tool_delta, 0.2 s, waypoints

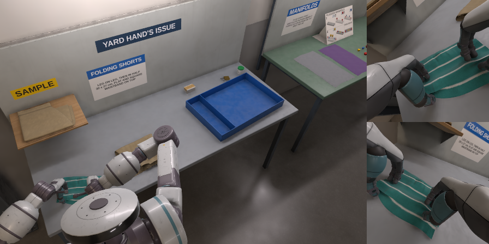R -497 1481 809, -16 99 -1, -23 -3 97, 21, tips 22 38 153, 30 79 154, 6 80 154. L -659 1483 785, 2 100 -8, 19 -9 -98, 55, tips 21 -20 153, 30 -96 155, 6 -95 154. Base. Camera 2328, 2 73 68, 100 -2 0

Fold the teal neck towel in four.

R500500500500500500483t501511498i500494499m500494499 L500500500499500501501t500500500i500500500m499499501 B501500500
